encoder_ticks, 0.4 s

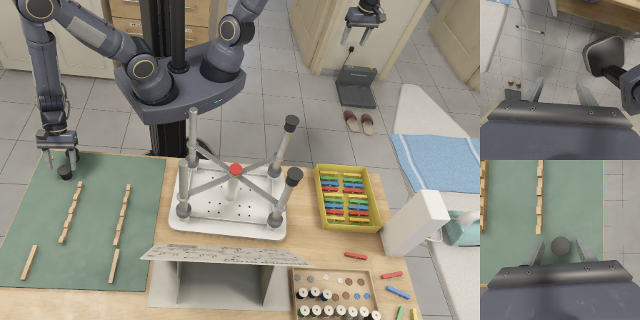R joints 94 24 5 126 101 22 -159, 154 -541 72, 41 -23 -88, -50 -87 0, 63. L joints 13 9 -23 77 -13 83 -63, 365 505 383, 0 0 -100, -46 -89 0, 65. Torso joints 580. Base. Camera 981 -544 1061, -44 43 -79, 57 81 13
3119,2316,2108,3485,3195,2304,233,63,2198,2147,1790,2921,1901,2997,1334,65,580,0,0,2048

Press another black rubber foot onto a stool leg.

3115,2326,2104,3485,3219,2306,207,63,2198,2147,1790,2921,1901,2997,1334,65,580,0,0,2048
